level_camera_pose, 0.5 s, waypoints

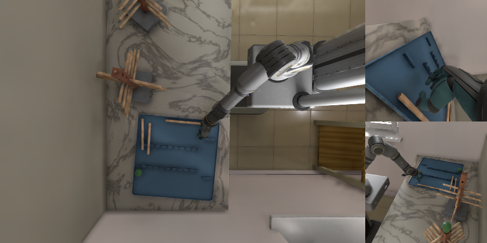R 112 1063 -76, -32 94 6, -20 -1 -98, 10, tips 15 24 91, 15 56 92, 6 36 62. Base. Camera 1106, 3 100 -3, 100 -3 0
R528766231468594506480499402010t500500500i500500500m500500500 B500500500

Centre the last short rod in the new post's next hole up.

R529772237467594506481500402010t500499500m500501499
